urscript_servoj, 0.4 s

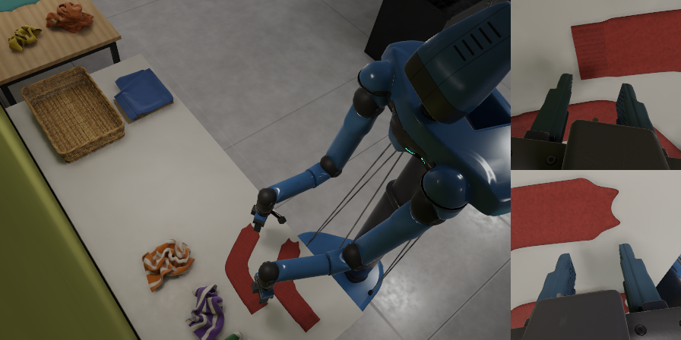R joints -15 5 93 -1 -96 53, 464 -114 904, 5 0 -100, -61 -79 -3, 47. L joints -5 17 77 -1 -92 3, 549 179 903, 4 1 -100, -3 -100 -1, 47. Torso joints 811. Base. Camera 845 631 2554, -22 -51 -83, -95 29 8
servoj([-0.2674, 0.0858, 1.6317, -0.0145, -1.6734, 0.9275]) # right
rq_move(127) # right
servoj([-0.0871, 0.2971, 1.3482, -0.0174, -1.6049, 0.0568]) # left
rq_move(126) # left
set_torso([0.811])
set_base([0.000, 0.000, 0.0000])

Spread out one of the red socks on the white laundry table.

servoj([-0.2185, 0.1719, 1.3658, 0.0021, -1.5266, 0.9305]) # right
servoj([-0.0827, 0.3774, 1.0750, -0.0039, -1.4428, 0.2893]) # left
set_base([0.000, 0.000, -0.0001])
